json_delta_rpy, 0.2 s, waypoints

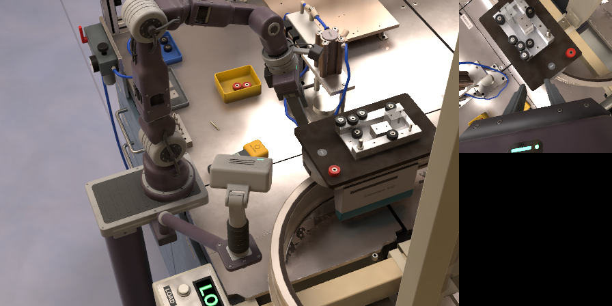R 418 -61 264, 28 -11 -95, -42 -91 -1, 43. Camera -138 -1146 1457, 22 64 -74, 93 -37 -4

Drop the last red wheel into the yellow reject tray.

{"arm": {"position": {"x": 3.9, "y": -64.0, "z": 2.9}, "rotation": {"roll": -0.7, "pitch": -0.2, "yaw": -3.8}}}
